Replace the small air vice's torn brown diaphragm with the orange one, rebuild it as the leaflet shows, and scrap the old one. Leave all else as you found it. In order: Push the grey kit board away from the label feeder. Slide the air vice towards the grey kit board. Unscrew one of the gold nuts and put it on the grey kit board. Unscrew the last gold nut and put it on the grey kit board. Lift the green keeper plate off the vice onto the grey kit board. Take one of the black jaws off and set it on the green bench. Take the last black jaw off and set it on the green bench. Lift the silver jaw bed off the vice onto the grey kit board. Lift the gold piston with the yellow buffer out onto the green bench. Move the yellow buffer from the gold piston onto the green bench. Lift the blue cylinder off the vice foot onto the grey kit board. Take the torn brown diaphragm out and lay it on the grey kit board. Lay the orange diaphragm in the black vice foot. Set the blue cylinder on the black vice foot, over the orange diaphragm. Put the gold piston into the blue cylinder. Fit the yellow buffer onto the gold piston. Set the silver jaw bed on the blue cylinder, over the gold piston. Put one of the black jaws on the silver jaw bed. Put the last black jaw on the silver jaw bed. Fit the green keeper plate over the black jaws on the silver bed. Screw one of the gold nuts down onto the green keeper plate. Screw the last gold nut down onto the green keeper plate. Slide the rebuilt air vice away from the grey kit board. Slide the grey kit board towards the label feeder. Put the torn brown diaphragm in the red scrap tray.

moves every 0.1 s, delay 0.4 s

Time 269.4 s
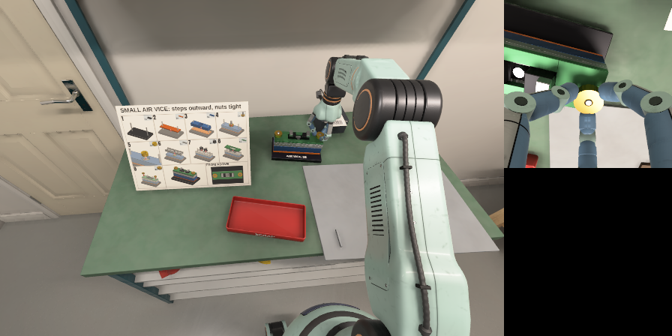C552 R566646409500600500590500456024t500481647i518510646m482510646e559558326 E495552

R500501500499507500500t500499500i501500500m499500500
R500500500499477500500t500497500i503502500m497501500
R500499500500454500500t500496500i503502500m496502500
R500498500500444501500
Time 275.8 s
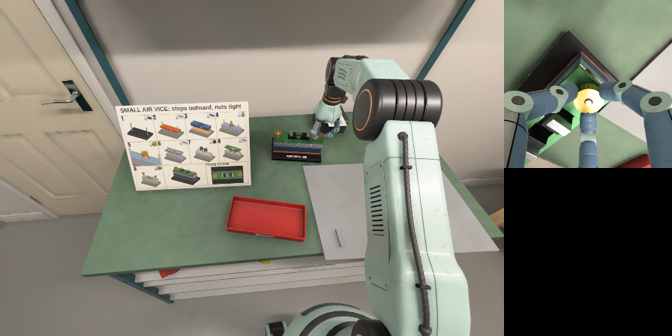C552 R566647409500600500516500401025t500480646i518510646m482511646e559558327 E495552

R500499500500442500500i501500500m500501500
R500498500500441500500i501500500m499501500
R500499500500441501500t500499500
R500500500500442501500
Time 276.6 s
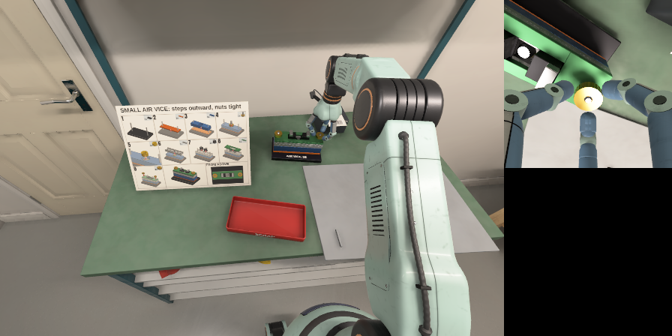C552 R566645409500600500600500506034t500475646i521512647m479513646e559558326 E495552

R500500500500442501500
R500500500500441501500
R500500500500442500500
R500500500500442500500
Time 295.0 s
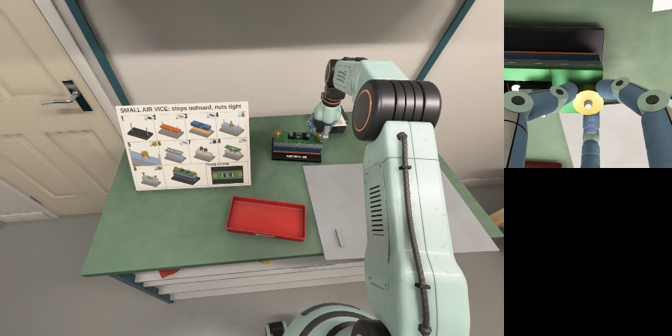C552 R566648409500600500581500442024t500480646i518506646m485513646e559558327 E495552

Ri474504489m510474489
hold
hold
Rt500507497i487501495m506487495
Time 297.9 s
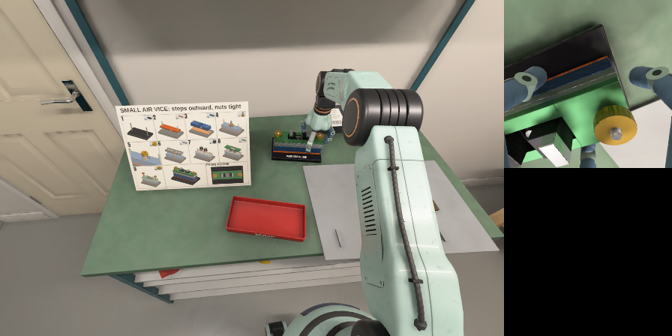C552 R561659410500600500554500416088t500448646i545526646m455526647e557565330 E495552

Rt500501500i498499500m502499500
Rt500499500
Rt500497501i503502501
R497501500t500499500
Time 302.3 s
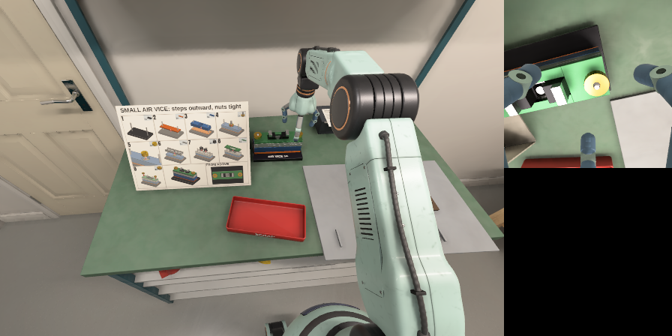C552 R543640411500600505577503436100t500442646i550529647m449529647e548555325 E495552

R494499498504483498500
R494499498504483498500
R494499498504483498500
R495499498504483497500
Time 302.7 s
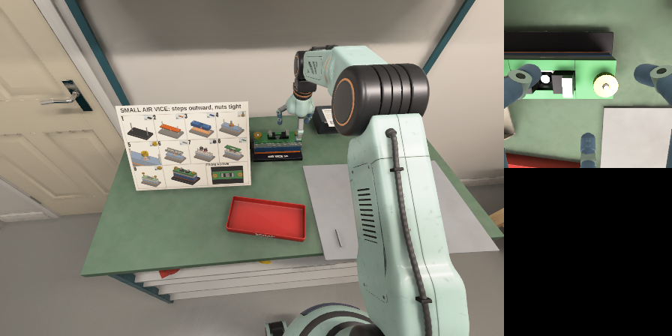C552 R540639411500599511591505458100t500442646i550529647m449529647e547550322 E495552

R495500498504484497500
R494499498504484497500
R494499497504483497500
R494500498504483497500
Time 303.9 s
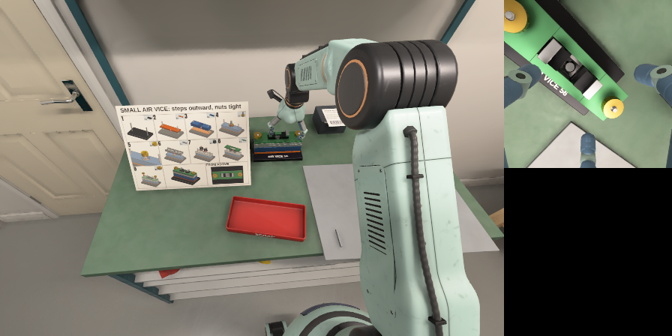C552 R532638409499595530594490533100t500442646i550529647m449529647e543539314 E495552

hold
hold
hold
R494505498501499500500
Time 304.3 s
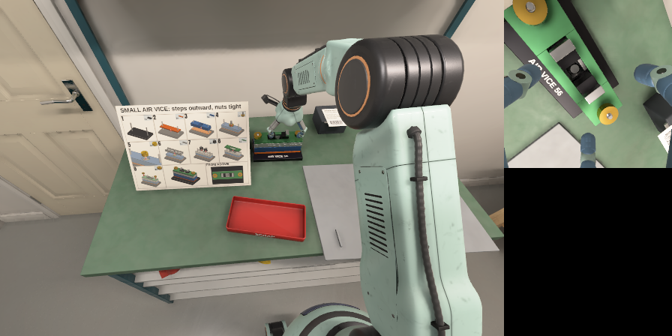C552 R530638408499594534586483549100t500442646i550529647m449529647e542537312 E495552

R490510496503499500500
R491515497503499501500
R495519498
R498523499
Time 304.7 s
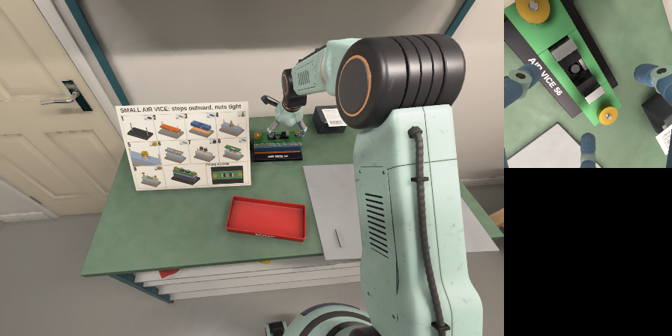C552 R530638408499594535585482550100t500442646i550529647m449529647e542537312 E495552

R500525499
R500526499
R500525500t500506500i495497500m505497500
R500523500t500512500i490494500m510494500
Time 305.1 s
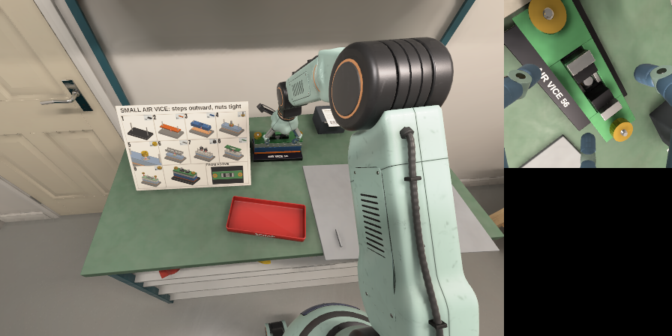C552 R526646407498593537584482551100t500442646i550529647m449529647e541538313 E495552

R500518500t500511500i490494500m510494500
R500510500t500507500i501501500m510494500
Rt500504500m504497500
Rt500504500m504498500
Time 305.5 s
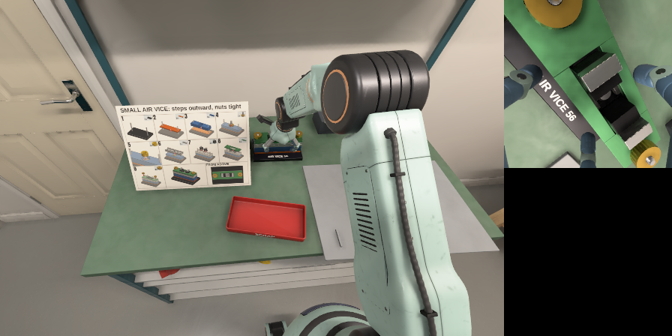C552 R526657406498593537584482551095t500445646i548528647m452528647e540543317 E495552

Ri493496500m505497499
Rt500516497i475486496m522487494
Rt500531490i457475485m538478482
R500500500t500537484i449471475m544477473
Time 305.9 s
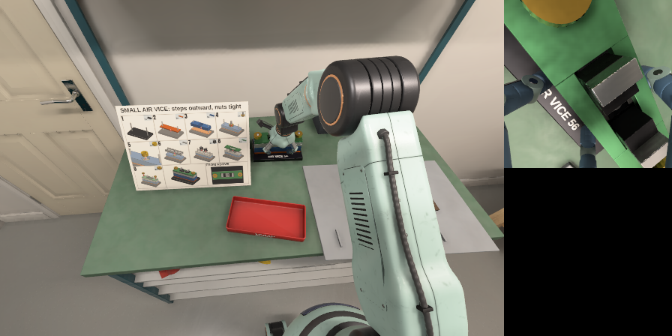C552 R526661407498593537584482551080t500455646i547527647m462522647e540546319 E495552

R500500506t500527489i455474481m531489484
R501499513t500517494i462477487m512505498
R501499519t500509498i471481493m500514507
R500499524t500503499i480486496m493519509
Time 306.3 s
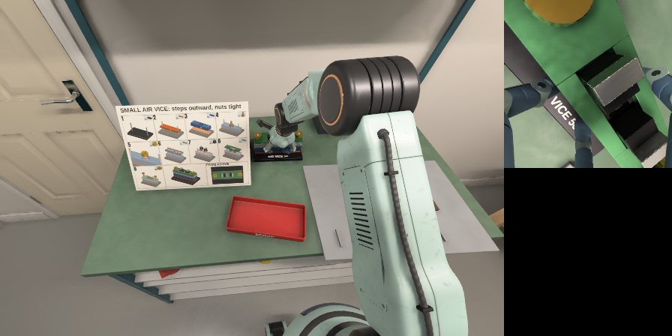C552 R526661406498593537584482551058t500465645i545527647m477504641e540546319 E495552

R499500529t500499501i489491499m489523510
R498501531t500500501i493495500m492521507
R497501532t500501501i497498500m497519504
R497502533t500502500i500501500m501517502
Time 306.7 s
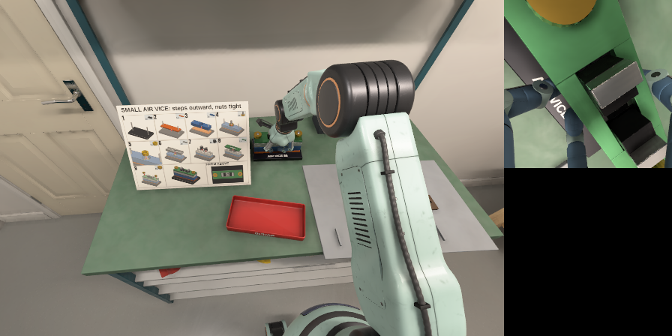C552 R526660409498594534583482554054t500464645i543526647m482494637e540548322 E495552

R497503534505504500500t500504500i501500500m506515502
R497502535t500511499i495497499m514512500
R497502536t500523497i482490496m528507497
R498503536t500537490i467481486m544499486
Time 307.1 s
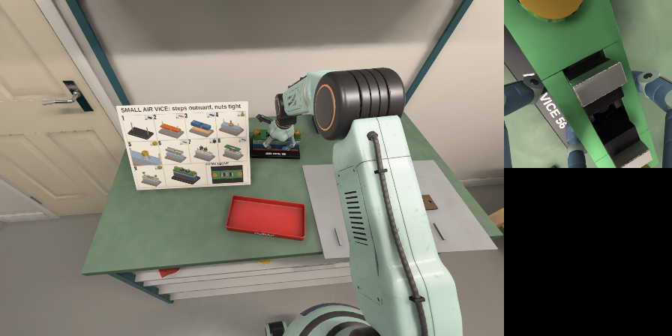C552 R526660415497594533582484554070t500454646i538522646m461503644e540552325 E495552

R499502534t500545484i462478479m553495477
R500502532t500539487i469480484m546499483
R502501532t500529492i477481490m534507492
R503501531t500519496i485483495m521513499
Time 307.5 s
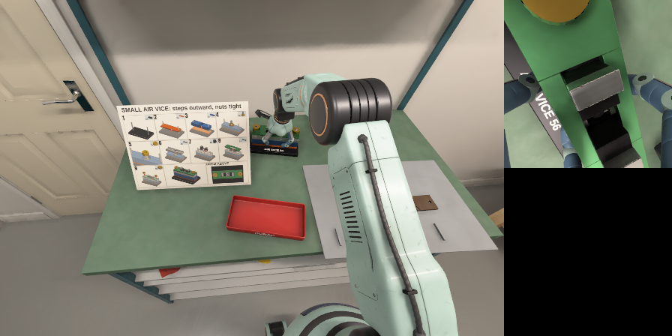C552 R525660421497594533583483554070t500452646i532520645m457500643e539558327 E495552

R503501531t500512498i494487498m513518503
R502501531t500506500i501491500m506522505
R501501529t500504500i504493500m503524506
R501501529t500502500i506495500m502524506
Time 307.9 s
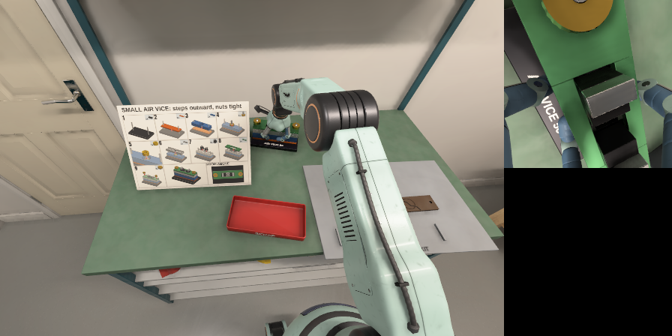C552 R525661428498594533583484553059t500460645i530527645m469492639e539565330 E495552

R501501531t500501500i505498500m502525506
R503502531t500502500i503500500m502516504
R504502521t500502500i499501500m504501500
R504502509t500501500i498502500m506497498
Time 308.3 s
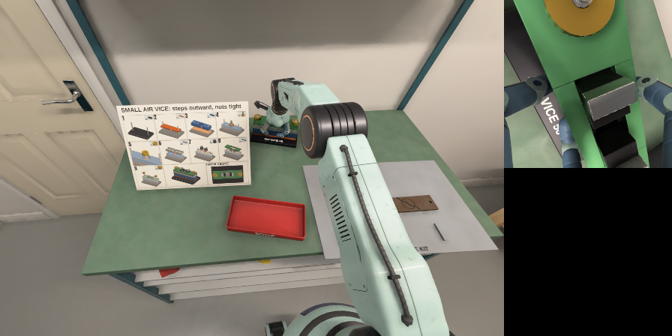C552 R524660434498594534584483552064t500458646i534523646m465494640e539573333 E495552

R504501503t500499500i500503500m504498499
R504499500t500497500i503503500m501500499
R503491500t500485500i514507500m486519503
R502482501t500483500i513505500m481529504
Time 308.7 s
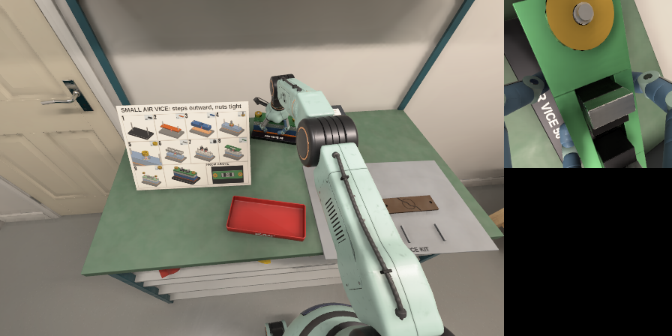C552 R524660439498594534584483551071t500455646i537523646m458498642e539582334 E495552

R501474500t500491500i510503500m483537503
R500467500t500499500m490532501
R501465498m498525499
R502466496m505518500
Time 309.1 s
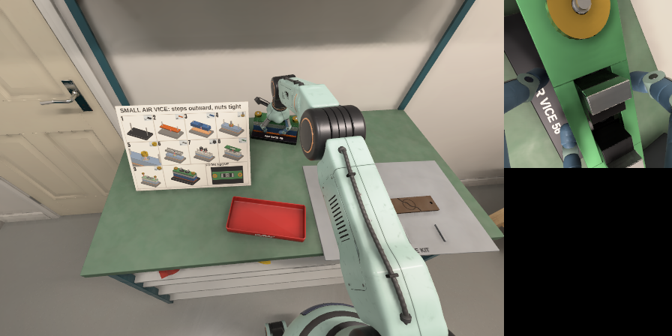C552 R525658437498593537584482550087t500445646i544528646m452503643e539575332 E495552

R501474497t500501500m510512500
R500483496m510497502
R500490498m509489502
R500496499m506489502
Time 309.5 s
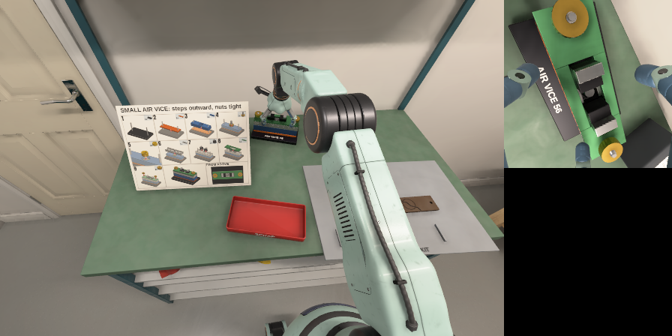C552 R525645436498593537585482550112t500441646i550529646m435535644e539567330 E495552

hold
hold
R506501493499498499500t500503500i494496500m505496500
R514502483499496498500t500509500i489493500m510493500
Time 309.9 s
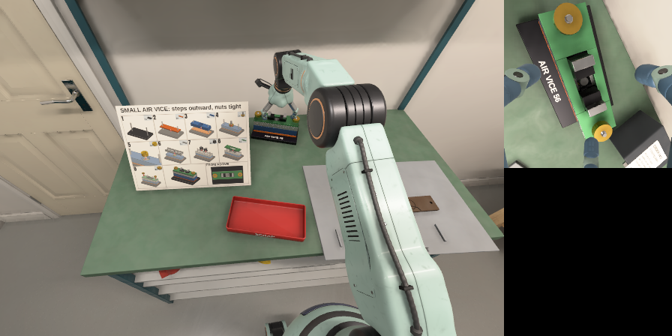C552 R525638434498593537584481551104t500441646i550529646m447534646e540561327 E495552

R523501473498494498500t500509500i489493500m510494500
R529502465496492497500t500508500i489494500m511494500
R533504461496490497500t500506500i496498500m510494500
R534504460496490497500t500509500i496498500m504498500
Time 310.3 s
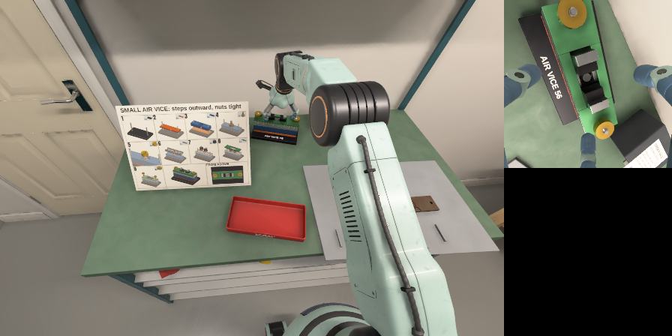C552 R527639432498593537583481553097t500443646i547528646m451529647e540560327 E495552

R534504460496490496500t500504500i496498500m504498500
R534504460495490496500t500505500m503498500
R534504460495490497500t500501500i499499500m501499500
R534504460495490497500t500511498i488493497m513492497
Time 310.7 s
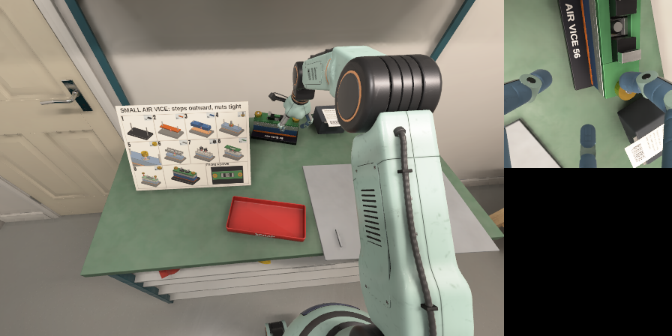C552 R540640416498594533574480564072t500453646i537521646m463521647e546545319 E495552

R534504460495490497500t500503500i499499500m501500500
R534504459495490497500t500511498i487492496m513493496
R534504460496490497500t500497501i505503501m495503501
R534505460495490498500
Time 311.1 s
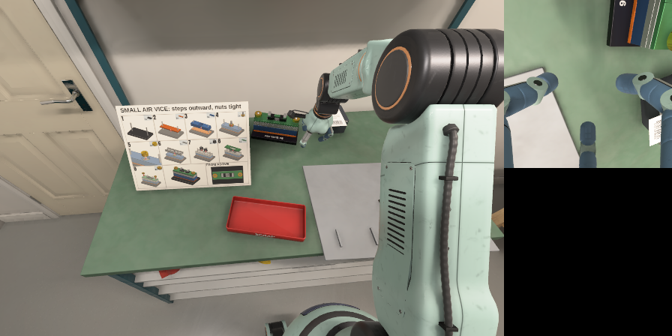C552 R555642398498596527562480576064t500459646i534520646m466520647e553534311 E495552

R534505460495490498500i508505502
R534504460496490498500
R534504460496489498500
R534505460495489498500
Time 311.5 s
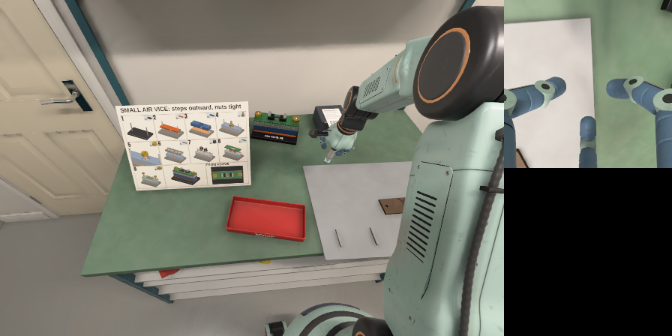C552 R571645380499598521549482585050t500465646i527516645m472516645e560527303 E495552

R534505460495490498500
R534505460495490498500
R534504460496490498500
R534504460496490499500
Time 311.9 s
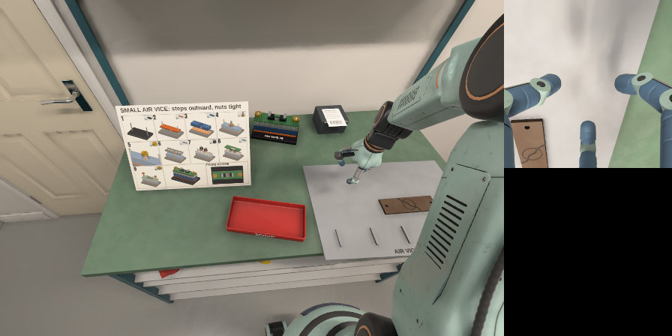C552 R586647362499599515534486593060t500462646i533519646m467519646e566523297 E495552

R534505460495489499500
R534505460495489499500
R533505461496490499500
R532505463496491499500
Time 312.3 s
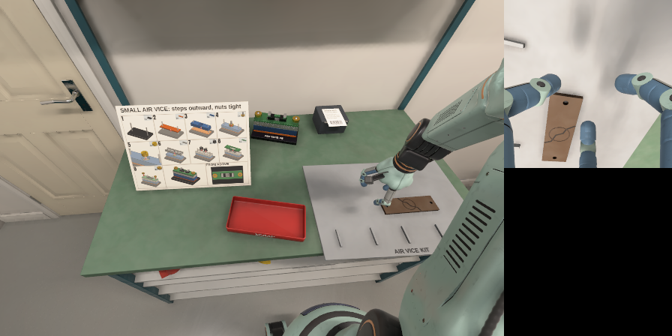C552 R601649344499600509518491598061t500462646i533519646m467519646e573521291 E495552

R525504470496492499500
R517502480497495499500
R509501491498498499500
hold
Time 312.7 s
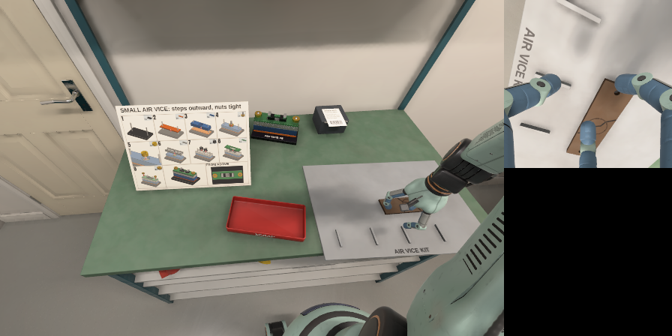C552 R616651326499600504502496600061t500462646i533519646m467519646e580520286 E495552

hold
hold
R501508500
R501517500500499500500
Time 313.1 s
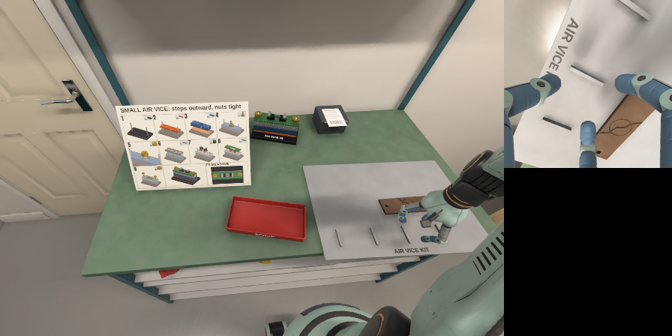C552 R622652319500600500496500600061t500462646i533519646m467519646e584520283 E495552

R501523500
R501524500
R500524499
R500522500
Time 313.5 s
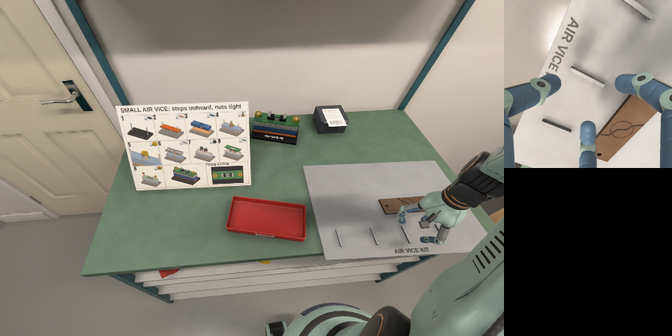C552 R623654319500600500495500600061t500462646i533519646m467519646e585521284 E495552

R500512507
R499503513
R498500515
R499501517
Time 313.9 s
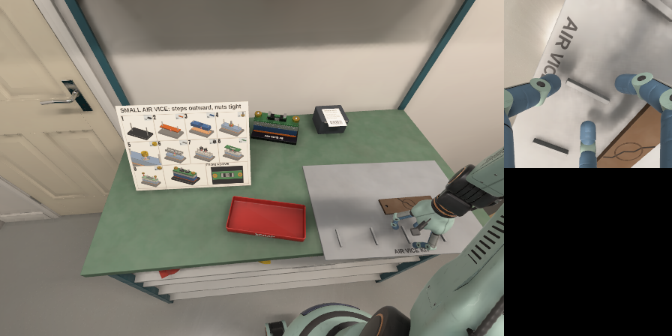C552 R623665319500600500495500600061t500462646i533519646m467519646e590527289 E495552

R500502518t500508499
R499502519t500512499
R499502520t500517499
R500502521t500524498
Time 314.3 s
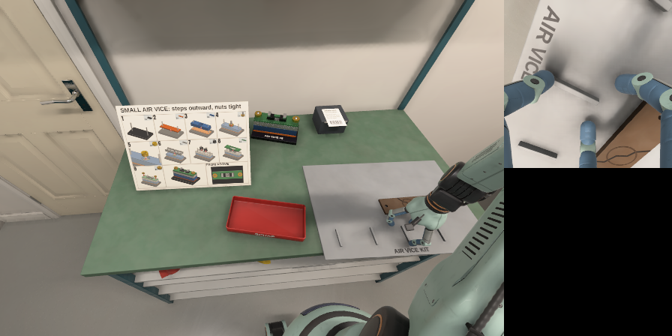C552 R622667324500600499495501600066t500453647i533519646m467519646e591530293 E495552

R500502522t500527497
R499503522t500527496
R500503521t500527495
R500503521t500526495
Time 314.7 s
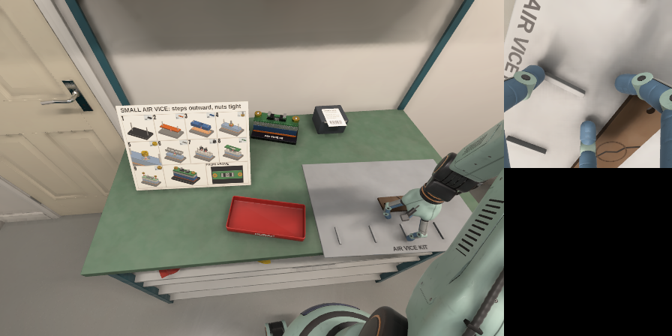C552 R622666330500600498495502600070t500447648i533519646m467519646e590531297 E495552

R499503521t500524494
R499503521
R500503520t500520495
R500502519
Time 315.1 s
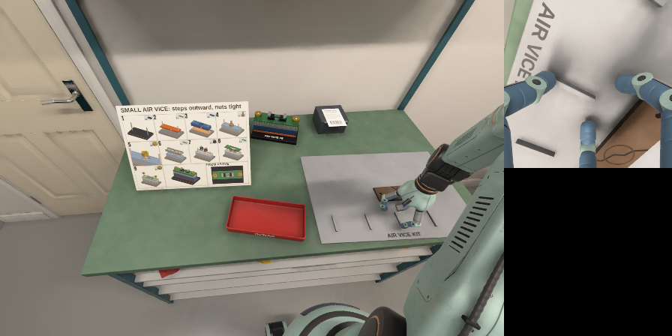C552 R622666337500600498495502600063t500458647i533519646m467519646e590534300 E495552

R500500511t500515496
R500497502
R500491499t500510497
R501484500t500507498
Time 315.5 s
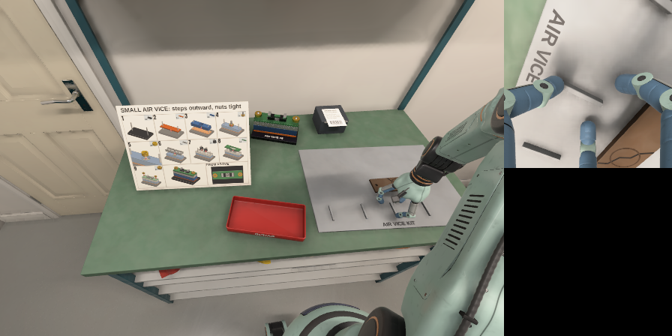C552 R621667344500600498495502600058t500465646i533519646m467519646e589536303 E495552

R500485500t500492502
R500488500t500486503
R500493500t500487503
Rt500492501
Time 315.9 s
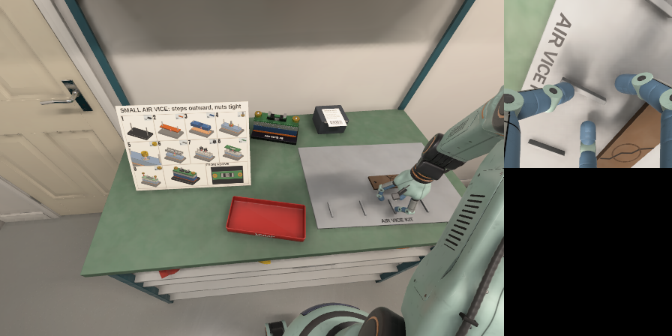C552 R621664345500600500495500600050t500477643i533519646m467519646e588535302 E495552

hold
Rt500498500
R500501500
R501507498
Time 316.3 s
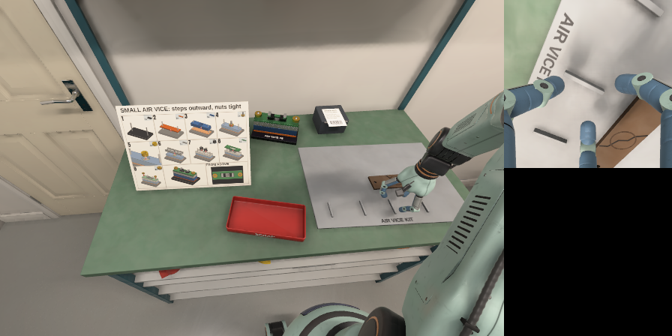C552 R621660345500600500495500600059t500464646i533519646m467519646e587532299 E495552

R501513497
R500517498
R500517499
R500510503
R499503508
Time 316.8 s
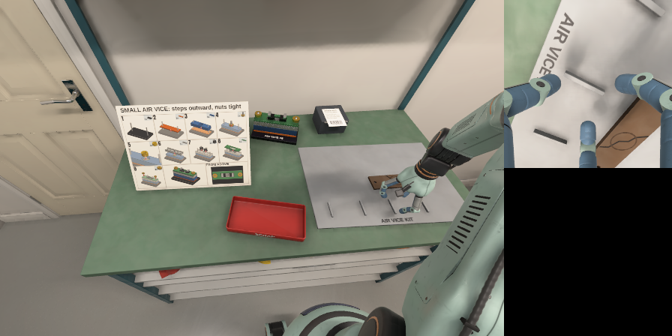C552 R621661345500600500495500600061t500462646i533519646m467519646e588533300 E495552

R499500510
R499500510t500502500
R499501512t500505500
R499501512t500509499
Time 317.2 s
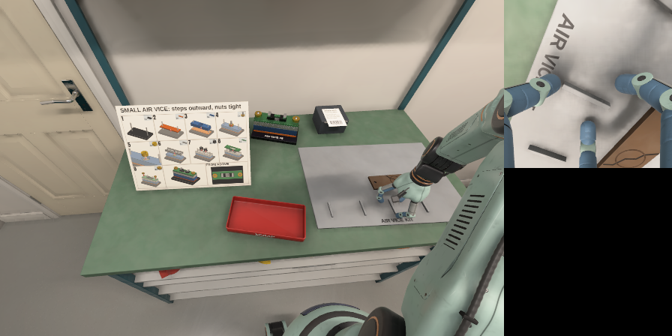C552 R622667345500600500495500600061t500461646i533519646m467519646e589536302 E495552

R499500506t500513499
R500498500t500517498
R501492498t500514498
R500486501t500513498
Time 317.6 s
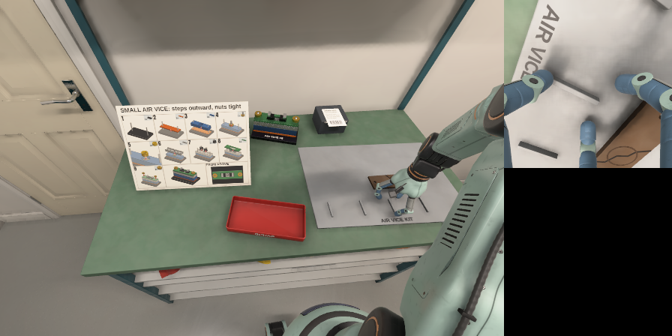C552 R621667349500600499495501600067t500452647i533519646m467519646e589538304 E495552

R500485501t500504499
R500488500t500496501
R500493499t500494501
Rt500495501
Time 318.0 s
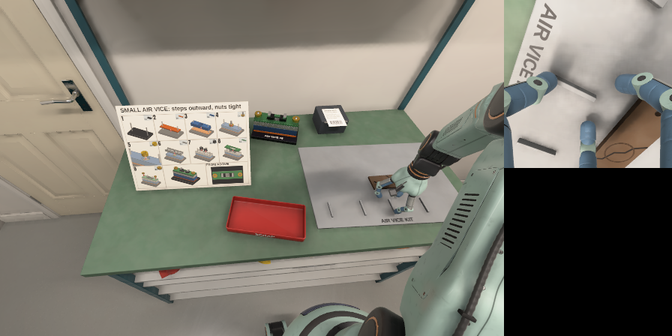C552 R621665349500600499495501600060t500462646i533519646m467519646e588537303 E495552

R500500500
hold
R501500501500498500500t500494500i505503500m495503500
R506499505500489500500t500489500i510506500m490506500
